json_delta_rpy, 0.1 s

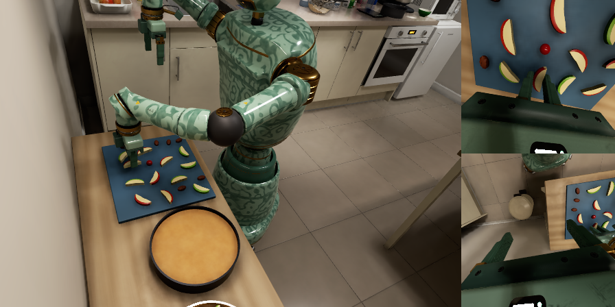R 407 -164 271, 0 0 -100, 0 100 0, 110. L 574 94 46, 0 0 -100, 2 100 0, 20. Base. Camera 730 792 704, -46 -60 -65, -85 50 14

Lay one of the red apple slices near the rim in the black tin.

{"left": {"position": {"x": -2.4, "y": 8.8, "z": 8.2}, "rotation": {"roll": 0.0, "pitch": 0.0, "yaw": -0.7}, "grip": 0.16}}
